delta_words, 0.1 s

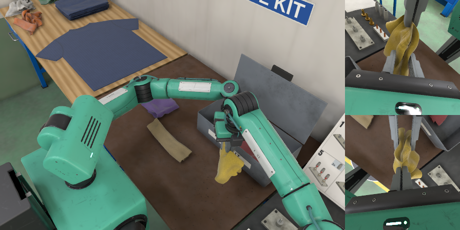R 171 758 586, -2 100 9, 100 1 6, 2. L 181 815 637, -12 47 -88, -99 0 13, 29. Base. Camera 1012, -1 71 70, 100 2 0

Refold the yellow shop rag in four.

R right 0 tipaway 0 close 2 L right 0 tipaway 0 close 1 B500500500
